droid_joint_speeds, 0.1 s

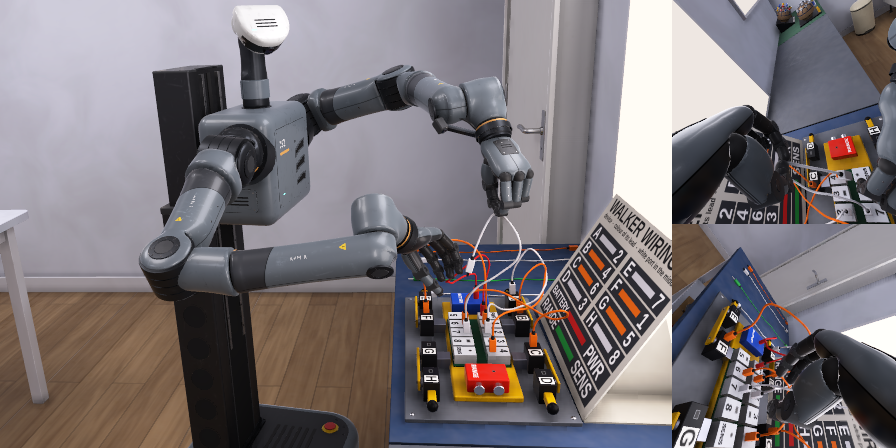R joints -6 65 5 107 -72 58 93, 497 -272 166, 49 12 -87, 14 97 21, 31, tips 17 23 124, 26 70 124, 6 70 124, -15 70 121. L joints 109 12 -83 61 102 -51 15, 601 -254 290, 0 -1 -100, -53 85 -1, 0, tips 17 -38 108, 24 -50 109, 6 -45 63, -14 -43 56. Torso joints 558. Base. Camera 610 -1358 623, -26 92 -30, 96 26 -5

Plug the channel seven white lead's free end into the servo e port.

[0.48, 0.58, -0.01, 0.13, -0.12, 0.26, 0.31, 0.69, 0.000, 0.000, 0.000, 0.000, 0.000, 0.000, 0.000, 0.000, 0.000, 0.000, 0.000, 0.000, 0.00, -0.02, 0.00, -0.03, 0.00, -0.01, -0.02, 0.99, 0.000, 0.000, 0.000, 0.000, 0.000, 0.000, 0.000, 0.000, 0.000, 0.000, 0.000, 0.000, -0.001, 0.000, 0.000, 0.00]
